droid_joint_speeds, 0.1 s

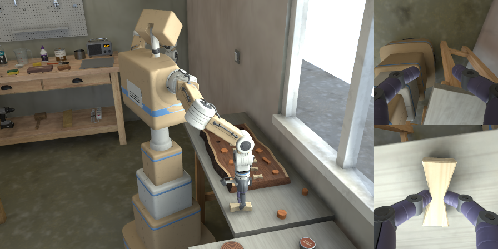R joints 84 115 -120 90 -55 2 3, 55 -657 28, 0 0 -100, 47 89 0, 10, tips 0 -12 145, 0 15 146. L joints 120 65 -123 123 -78 7 -38, 301 399 167, 0 0 -100, 100 -4 0, 40, tips 0 29 146, 0 -28 146. Torso joints 597. Base. Camera -691 -1562 996, 43 78 -45, 87 -50 -4

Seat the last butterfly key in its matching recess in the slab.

[-0.24, 0.24, 0.75, 0.42, -0.53, -0.06, 0.15, 1.00, 0.000, 0.010, 0.003, 0.000, 0.000, 0.000, 0.00, 0.00, 0.00, 0.00, 0.00, 0.00, 0.00, 0.68, 0.000, 0.000, 0.000, 0.000, 0.000, 0.000, 0.000, 0.000, 0.000, 0.00]
